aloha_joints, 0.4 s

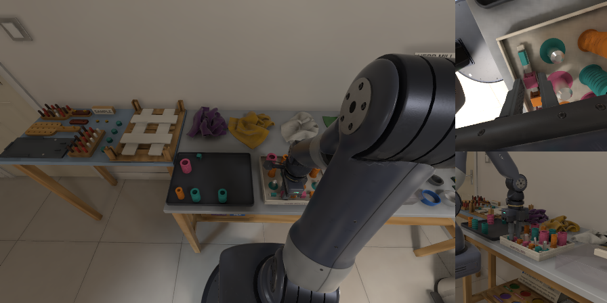R joints 11 21 121 0 38 -101, 341 -56 849, 0 0 -100, 100 -1 0, 24. Torso joints 451. Base. Head 0 50. Camera 17 153 1472, 64 0 -77, 0 -100 0
[0.197, 0.371, 2.111, 0.001, 0.659, -1.755, 0.22, 0.451, 0.000, 0.000, 0.000, -0.001, 0.877]

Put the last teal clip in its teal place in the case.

[0.197, 0.347, 2.104, 0.001, 0.691, -1.754, 0.30, 0.451, 0.000, 0.000, 0.000, 0.000, 0.877]
